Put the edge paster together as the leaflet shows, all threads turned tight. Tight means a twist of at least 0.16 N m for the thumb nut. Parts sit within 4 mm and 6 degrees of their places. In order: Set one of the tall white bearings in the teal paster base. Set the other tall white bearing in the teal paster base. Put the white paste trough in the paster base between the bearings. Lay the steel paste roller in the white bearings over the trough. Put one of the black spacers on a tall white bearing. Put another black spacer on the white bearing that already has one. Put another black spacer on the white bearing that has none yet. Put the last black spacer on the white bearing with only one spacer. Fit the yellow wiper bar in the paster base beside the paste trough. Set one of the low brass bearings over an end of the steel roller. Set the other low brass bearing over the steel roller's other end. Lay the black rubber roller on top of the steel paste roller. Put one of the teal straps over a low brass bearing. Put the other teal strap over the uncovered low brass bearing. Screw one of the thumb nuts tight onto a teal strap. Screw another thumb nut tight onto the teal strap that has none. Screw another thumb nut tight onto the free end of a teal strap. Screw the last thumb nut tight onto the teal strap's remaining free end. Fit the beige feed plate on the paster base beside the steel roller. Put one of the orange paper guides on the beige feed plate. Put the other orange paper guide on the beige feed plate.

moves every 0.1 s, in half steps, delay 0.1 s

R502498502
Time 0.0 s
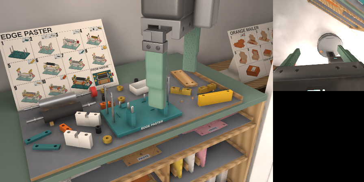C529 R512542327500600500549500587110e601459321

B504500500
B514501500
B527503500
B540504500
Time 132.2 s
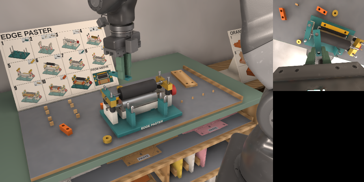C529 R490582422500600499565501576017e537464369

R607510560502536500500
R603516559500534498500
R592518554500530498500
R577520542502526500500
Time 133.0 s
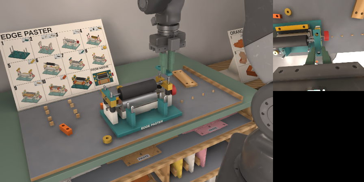C529 R522588441500600500588500547017e547464380

R500498498500500500500
hold
hold
hold
hold
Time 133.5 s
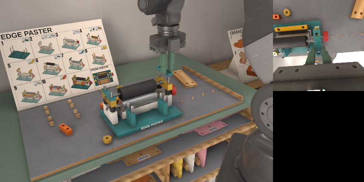C529 R522588441500600500588500547017e547464380

R499498496
R499500496
hold
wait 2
R502504498
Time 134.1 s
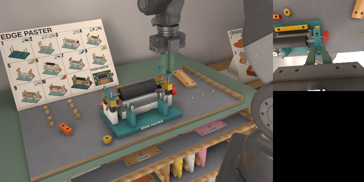C529 R522588441500600500588500547017e547464380

R501510496
R501512496
R500512498
R500516500
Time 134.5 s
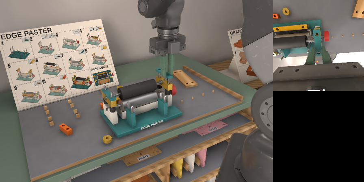C529 R522591441500600500588500547017e546465381

R502518498
R502512498
R500506498
R500504498
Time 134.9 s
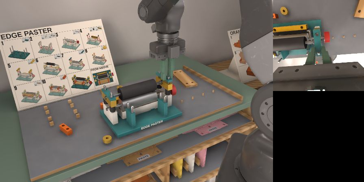C529 R522594441500600500588500547017e544466383

R502504498
R502506498
R500508500
hold
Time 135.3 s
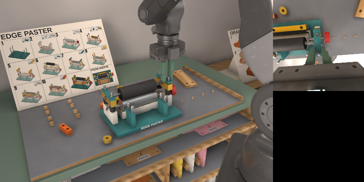C529 R522595441500600500588500547017e544467384

R500500498
R502498498
hold
R502498498500500500510
R500498498500500500508
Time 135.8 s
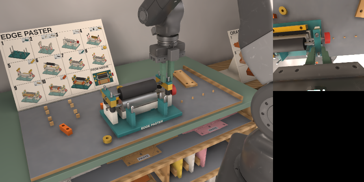C529 R522596441500600500588500547017e543467385

hold
hold
hold
hold
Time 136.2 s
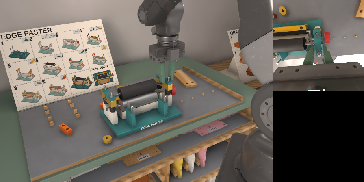C529 R522596441500600500588500547025e543467385

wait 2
R500484498
R496468501500496502500
R481454508500484502500
R461454519500470500504
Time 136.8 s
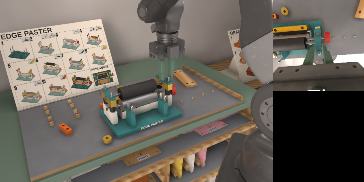C529 R521593441500600500588500548025e545466383

R439472532500456498500
R423496540500444500510
R414516546500436500500
R412528546500434500505
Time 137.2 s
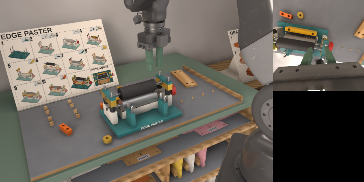C529 R512587446500600500573500568034e540468385

R412536546500434500500
R413540544500434502500
R413544544500434502500
R414548546502436502500
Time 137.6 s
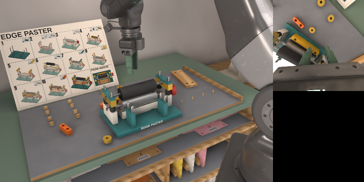C529 R490594458501600499526501597040e526478395

R414552546502436502500
R417554543500436502500
R427550539500444502500
R439542532500454502500
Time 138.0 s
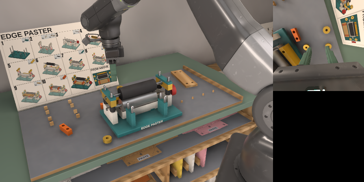C529 R471606467500600499478501598040e513494404

R459530519502468502500
R475518509502482502500
R491506504500492500500
R498502500500498500500
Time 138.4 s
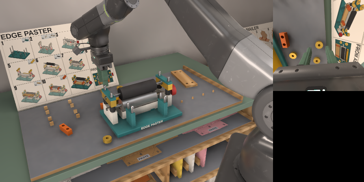C529 R461613473500600500454500589040e506504408

hold
hold
hold
hold
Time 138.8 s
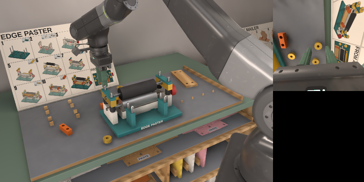C529 R461614473500600500453500588040e506505409

R502506498
R502518498
R502530498
R502534498
R502528498
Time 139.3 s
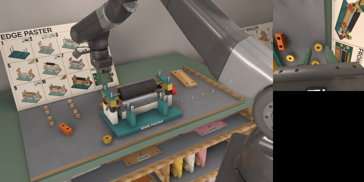C529 R461616473500600500453500588040e505507410

R502514498
R502504498
hold
R500500498500500500460
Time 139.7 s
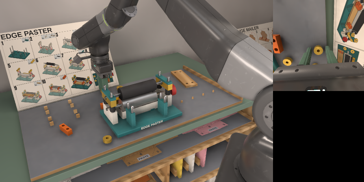C529 R461622473500600500453500588040e504509410

hold
hold
hold
hold
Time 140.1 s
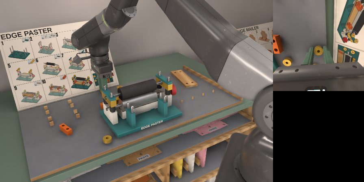C529 R461622473500600500453500588026e504509411

hold
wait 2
R502480498
R503460493500496500500
R509438474500484500500
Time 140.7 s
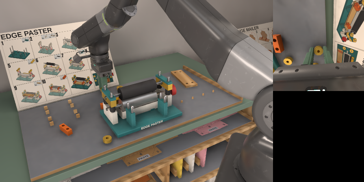C529 R461619473500600500453500588025e504508410

R514422452500468500500
R519416428500452500500
R523420411500442500500
R525428400500436500500
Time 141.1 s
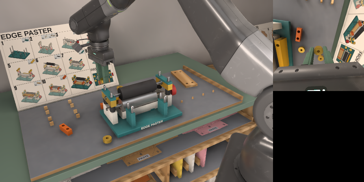C529 R464604461500600500431500572025e509495402

R527432398500432500500
R527440398500430498500
R527446398500432498500
R527452398498432500500
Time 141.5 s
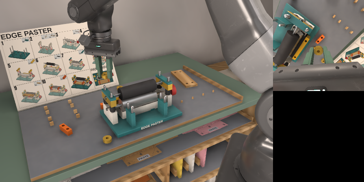C529 R470590440500600501404500529025e519478386

R528458402498434500500
R526466412500440500500
R521474426500450498500
R513484448498464498500
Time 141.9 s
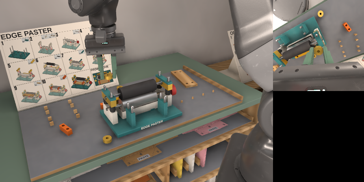C529 R475582422500600501401500488025e529468371

R509492467498478500500
R505496485500490500500
hold
hold
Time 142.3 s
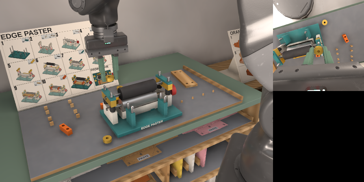C529 R477580414500600500405500469025e533465367

R502500500
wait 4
R504498499
hold
R502498500
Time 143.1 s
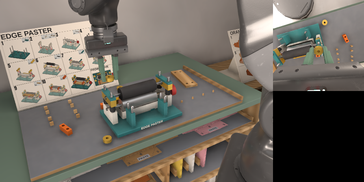C529 R477580414501600500405501469025e533465367

hold
R502508500
R502526500
R502536500
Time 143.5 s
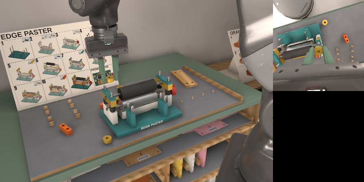C529 R477582414500600500405500469025e533465367

R502532500
R502524500
R502518500
R502514498
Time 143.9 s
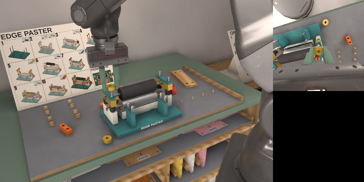C529 R477588414501600500405501469025e529467369

R502512498
R502512498
R502514500
R502510500
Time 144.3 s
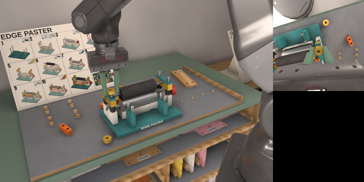C529 R477592414501600500405501469025e527468370

R502506500
R502502500500526502500
R502500500500574502500
R502500500500606500500
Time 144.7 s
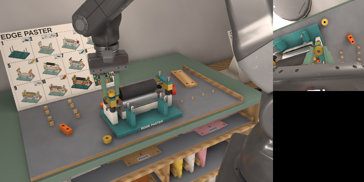C529 R477593414500600500401500484025e526469370

R502500500500616500500
R502500500500618500500
R502500500500620500500
R502500500500620500500
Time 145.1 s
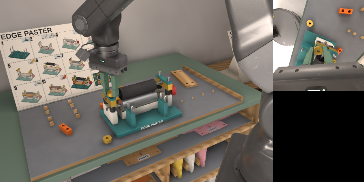C529 R476593414500600500423500564025e526469370

R502500500500618500500
R502500500500618500500
R504500499500620500500
R504500499500620500500
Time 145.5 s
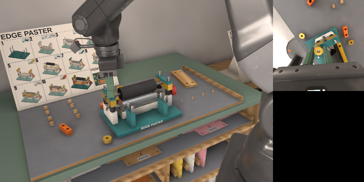C529 R476593414500600500490500599025e526469371

R504500499500618500500
R504500499500618500500
R504500499500618500500
R504500499500620500500
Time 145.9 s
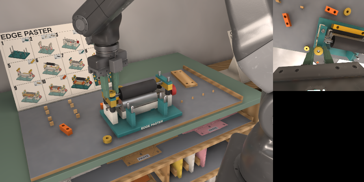C529 R476593414500600500570500571025e526469371

R503500497500620500500
R503500497500618500500
R502500498500618500500
R502498498500618500500
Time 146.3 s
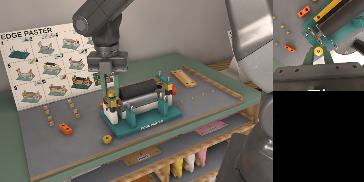C529 R477593414500600500598500480025e526469370

R502498498500618500500
R502498498500620500500
R502498498500620500500
R502498498500592500500
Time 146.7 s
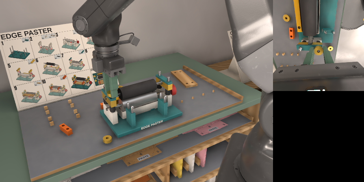C529 R477593414500600500546500411025e526469370

R502498500500546500500
hold
hold
R502498500500500500510
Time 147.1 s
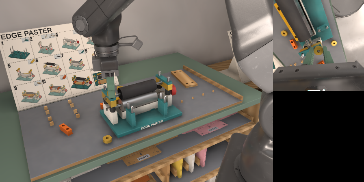C529 R477593414500600500517500401025e526469370

R502498498500500500507
hold
hold
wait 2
R502500500500492500500
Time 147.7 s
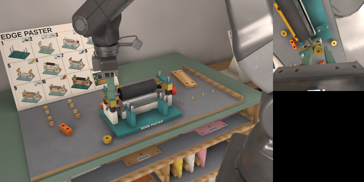C529 R477593414501600500517500401032e526469370

R502498500500454500500
R502496500500414500500
R502496500500394500500
R502498500500390500500
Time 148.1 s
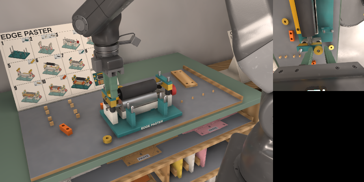C529 R477593414500600500556500417032e526469370

R502500500498390500500
R502500498498392500500
R502498498500392500500
R502498498500390500500
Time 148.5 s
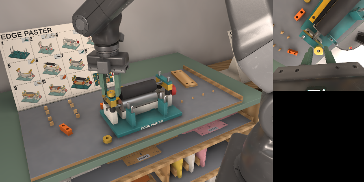C529 R477593414500600500599500484032e526469371

R502498500500390500500
R500500500500390500500
R502498500500390500500
R502498500500390500500
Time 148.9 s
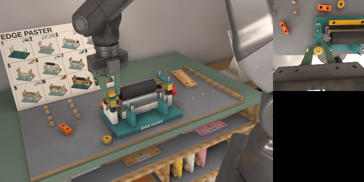C529 R477593414500600500579500561032e526469370

R502498500500390500500
R502500498500390500500
R502500498500390500500
R502498500500392500500
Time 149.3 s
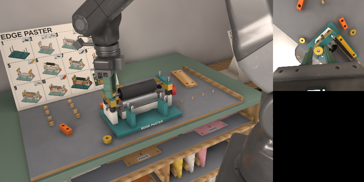C529 R477593414500600500509500600032e526469370

R502498500500392500500
R502498500500390500500
R502498498500390500500
R502498498500390500500
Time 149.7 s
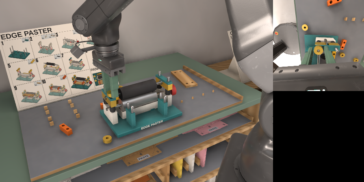C529 R477593414500600500434500575032e526469370

R502500500500390500500
R502500500500398500486
R502498500500436502500
R502498500500476502500
